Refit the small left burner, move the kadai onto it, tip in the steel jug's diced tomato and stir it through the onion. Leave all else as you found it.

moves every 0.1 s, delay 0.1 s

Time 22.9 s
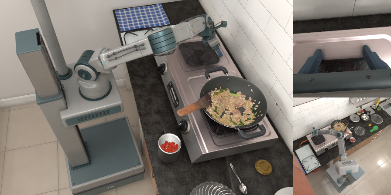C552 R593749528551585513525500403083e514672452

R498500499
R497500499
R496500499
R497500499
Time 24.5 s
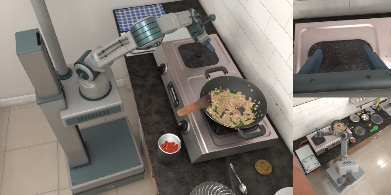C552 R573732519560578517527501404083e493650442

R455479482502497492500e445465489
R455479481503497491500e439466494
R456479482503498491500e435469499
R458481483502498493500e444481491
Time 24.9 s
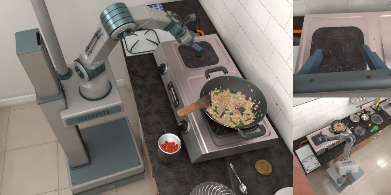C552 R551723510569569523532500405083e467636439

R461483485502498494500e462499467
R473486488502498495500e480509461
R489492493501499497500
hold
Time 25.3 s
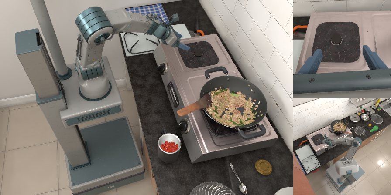C552 R542720505572565526534500406083e456637428

hold
hold
hold
R500499500
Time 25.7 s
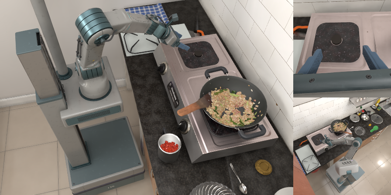C552 R542720506572565526534500406083e456637428

R500495500e500496499
R500487500e501489499
R500480500e500481499
R500475500e497478500
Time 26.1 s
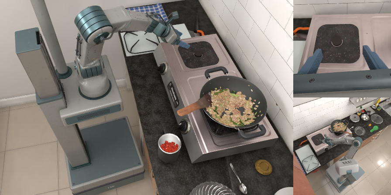C552 R542713506572565526534500406083e456632427

R500474500e496478501
R500477500e498479500
R500479500e500479500
R500480500e501479500
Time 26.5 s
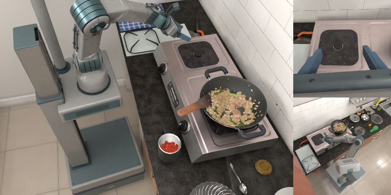C552 R542704506572565526534500406083e455623427

R500479500e500479500
R500480500e500479500
R500482500e502480500
R500488500e506483500
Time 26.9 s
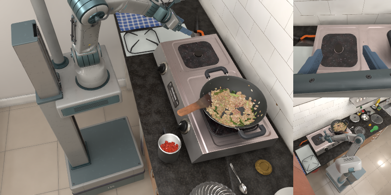C552 R542695506572565526534500406083e455614427

Re505491500
hold
R500500500
hold
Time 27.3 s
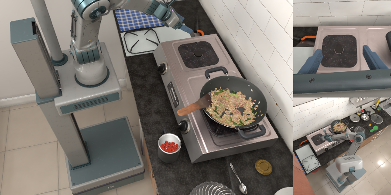C552 R542694506572565526534500406083e457611427

hold
B499500501
B496500506
B490500516
B482500528
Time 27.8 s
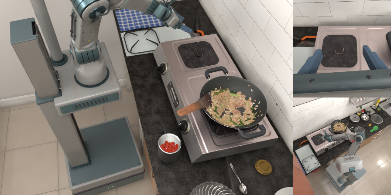C552 R541694507571565526535500406083e455611427

B475499538
R498499501 B470499547
B465498554
B460498561
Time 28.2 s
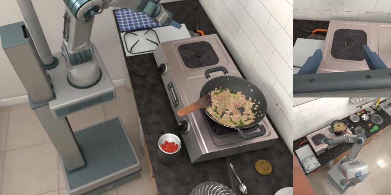C552 R524694517568565535546500411083e448611428

B455497567
B452497572
B450496576
R500500500 B448496578
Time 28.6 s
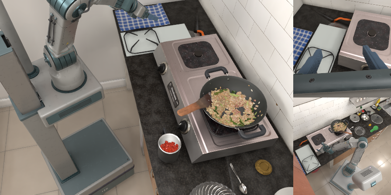C552 R488694531558565550565500424083e436611427

B447496580
B446496579
B447496579
B449496577
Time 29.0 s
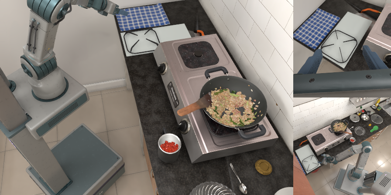C552 R453694535546565561580500440083e423611422

B452496573
B455496567
B458497560
B463497553
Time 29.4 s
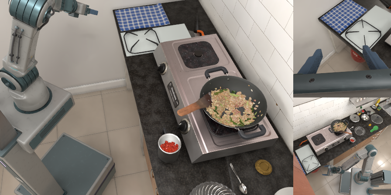C552 R417694532532565569591500459083e413611416

R501500500 B469498545
B475498537
B481499527
R501500500 B487499518
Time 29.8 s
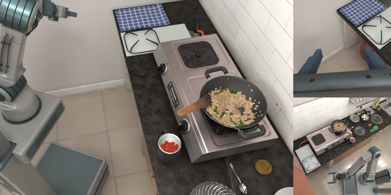C552 R395694525522565573596500472083e408611411

B494499509
R502500501 B499499501
B501499494
B500499486
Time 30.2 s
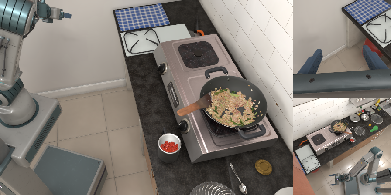C552 R395694525521565573596500472083e408611409

R500500499 B500499478
B500499470
B500499463
R501500500 B500499456
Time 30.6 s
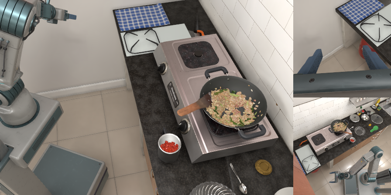C552 R403694522526565572594500466083e409611405

B500499450
B499499444
B499499439
R500500499 B500499433
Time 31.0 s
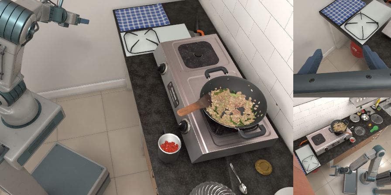C552 R422694513537565567587500452083e409612396

B500499428
B499499425
B499499421
B499499418
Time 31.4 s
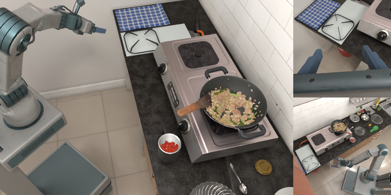C552 R445694497550565557575500434083e407612385

R501500500 B499499416
B499499415
B499499414
B499499414
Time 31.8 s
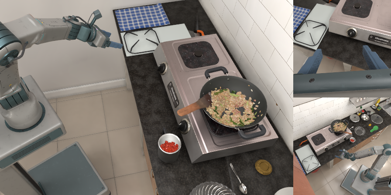C552 R469694468564565541553500415083e402612373

B499499415
B499499416
B499499419
B499498421
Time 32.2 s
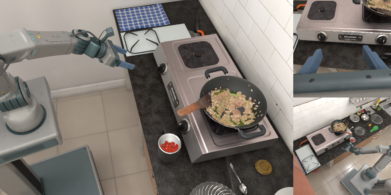C552 R482694442572565526534500406083e395612363

B499498425
B499498429
B499498434
B499498438
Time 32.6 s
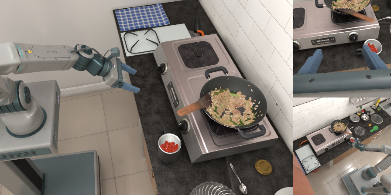C552 R489694414576565509512500401083e386612356

B499498443
R500500501 B499498449
B499498456
B499498463
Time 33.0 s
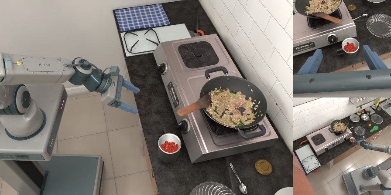C552 R489694391576565496494500400083e380612352

B499498470
B499498477
R500500501 B500498484
B500498491
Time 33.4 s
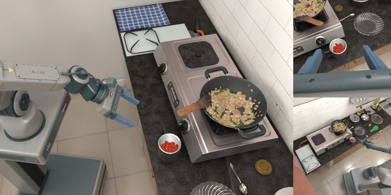C552 R488694381576565490487500401083e376612351

R500500501
hold
hold
hold
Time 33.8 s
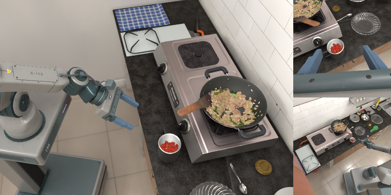C552 R488694381576565489486500401083e376612351

B501500500
B508500503
B520500510
B535501520
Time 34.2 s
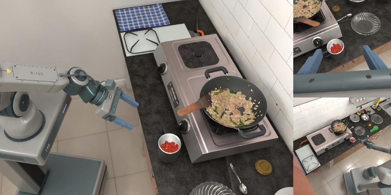C552 R489694380576564489485500401083e379612350

B547502533
R502501501 B556503538
B560503538
B561504537
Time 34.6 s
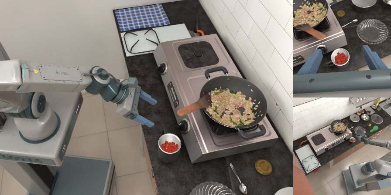C552 R511694386576565494493500400083e405612349

B558504534
B551504529
B541503520
B528503513
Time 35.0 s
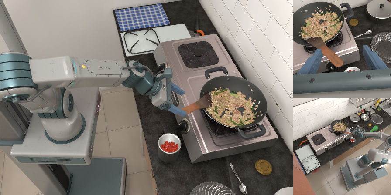C552 R536694397576565501502500400083e432611350

B514502505
hold
hold
hold
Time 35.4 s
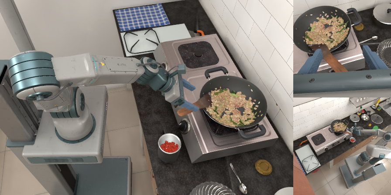C552 R541694400576565503503500400083e435611351

hold
hold
hold
R515513485500497500504 B500500500
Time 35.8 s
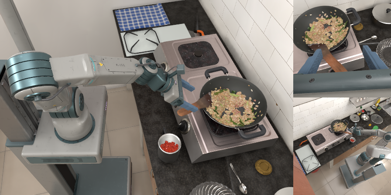C552 R540694399576565502503500400083e435611351

R531526471500493500500e527522470
R537533464500492500500e531532460
R535534464500492500500e528535462
R533533466500492500500e525535468
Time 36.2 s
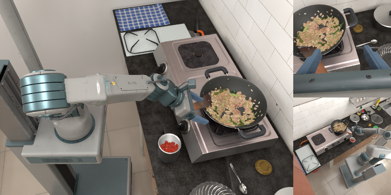C552 R553704388576565510512500401087e447623337

R533534466499492500500e524533473
R534536467499492501500e526530480
R534536470500491501500e528528486
R535537474500491500500e531527493
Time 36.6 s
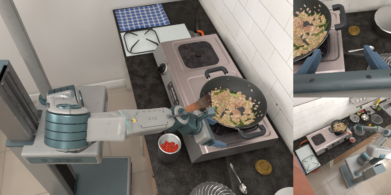C552 R568719374574565519525500403087e459636328

R536539477500492500500e536525500
R537540481500492500500e540524506
R538540484499492500500e543525511
R539539488499492500500e545527516
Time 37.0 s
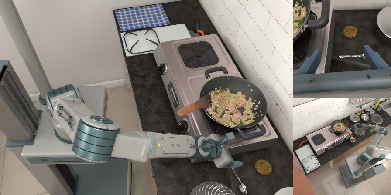C552 R584735365571564529537500407087e476647331

R541538493500492500500e546530520
R544532501500492499500e547533525
R546528509500492500500e545536529
R549525516500493500500e543540533
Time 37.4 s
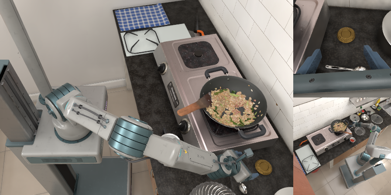C552 R602750364567564538549500413087e496661342

R547522518500494499500
R529513513500496499500
R510503505
hold
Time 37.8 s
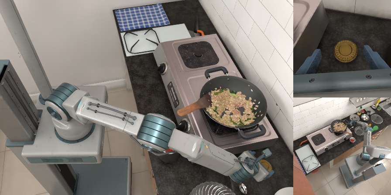C552 R618758370563564543556500417087e507673351

hold
hold
hold
R506511502
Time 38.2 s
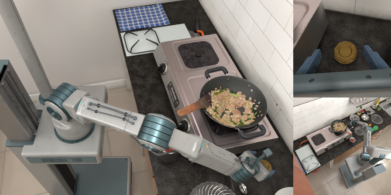C552 R618758370564564543556500417087e506673351

R513524505
R517530508
R515527507499500500500
R510519505
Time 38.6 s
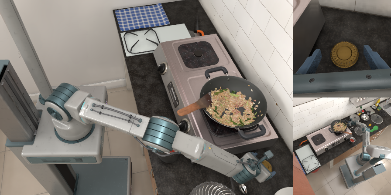C552 R623767372563564543556500417087e511686356

R505512502500500500500
R502505501
hold
hold
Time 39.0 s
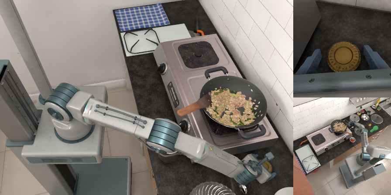C552 R625772373563564543556500417087e513690358

R500500500500500500495
hold
R500500500500500500495
hold
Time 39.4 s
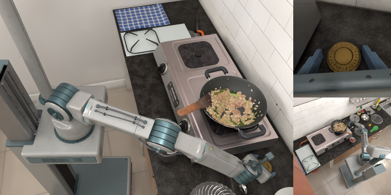C552 R625772373563564543556500417077e513690358

R500499500500500500495
hold
R500500500500500500495
hold
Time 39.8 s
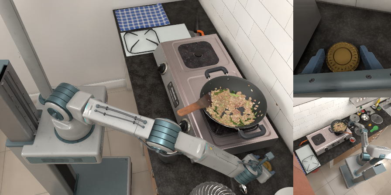C552 R625772373563564543556500417069e513690358

R500500500500500500495
hold
R499497499
R494478496
R490461493
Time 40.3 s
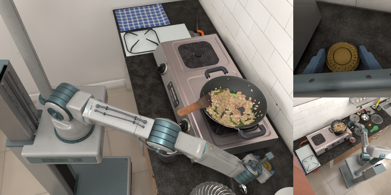C552 R624769373563564543556500417069e512686357

R491467494
hold
hold
hold
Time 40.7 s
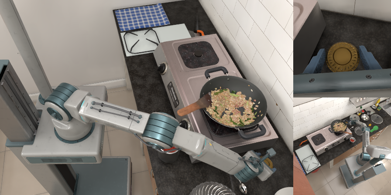C552 R622761371563565543556500417069e510678355

R481482491500499500500
R463466483500498500500e471454471
R454456478
R454458480500498500500
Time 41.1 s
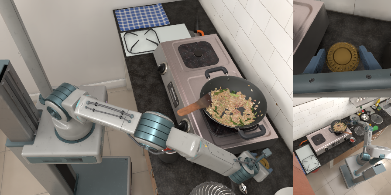C552 R607747364563564543557500418069e500663346

R455460483500497500500
R455460484501497500500
R458461491501497501500
R462464502500497501500
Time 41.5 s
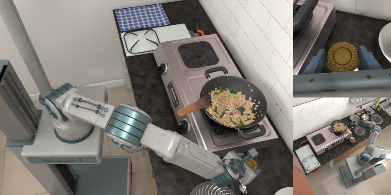C552 R589731358561564546560500420069e484644341

R466467516500497500500
R469469527
R473473539500498500500
R477475549500497500500e480473518
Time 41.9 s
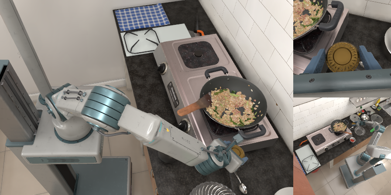C552 R576719372560564548562500422069e472629346

R479477554e481475519
R479477555501498500500e483476522
R480479557501497500500e486479523
R482482558500497500500e488482523
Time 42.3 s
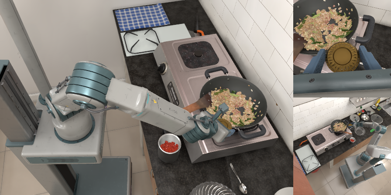C552 R566710395558564550565500424069e465619355

R485486558500498500500e492486521
R486489560500498500500e497490518
R489494561500497500500e503496512
R491497561e510502506
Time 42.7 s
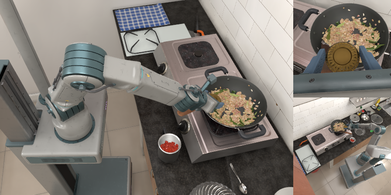C552 R561706418557565551567499426069e463614362

R493500562501498500500e517510498
R493501563501498500500e526521486
R494501562501498501500e534529484
R496500562501498500500e538528495
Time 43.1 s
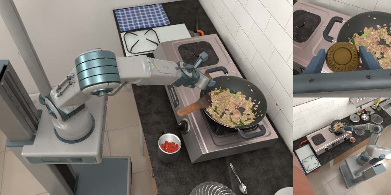C552 R557707445555564553569500428069e474622359

R495503562500497500500e539525509
R496505562
R499510559501498500500
R502516558
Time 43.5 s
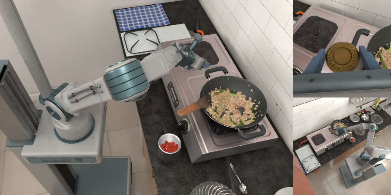C552 R555710471553564555572500430069e490632367

R505523555500498500500e539532535
R508528552e537536537
R511533550500498500500e533538539
R513536549500498499500e529540541
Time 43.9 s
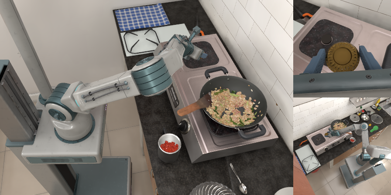C552 R558721494551565556574500432069e506647383

R514538548500498499500e525541542
R514538547500498500500e520540543
R514537547500497500500e515540545
R513535544e509537543
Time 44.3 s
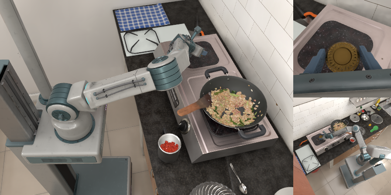C552 R564739518549565558576500435069e515664403

R509522527e504523528
Re501508509
R501498498
R500498498500499500500
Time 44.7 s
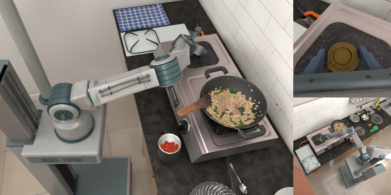C552 R565743523549564559576500435069e515670410

hold
hold
hold
hold
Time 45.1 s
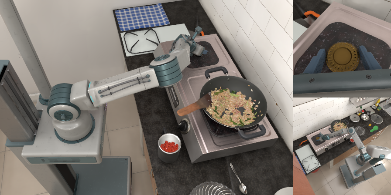C552 R565742523549564559577500436069e515670410

R501503500
R501506501500501500500
R501507501
R500505500
R500504499
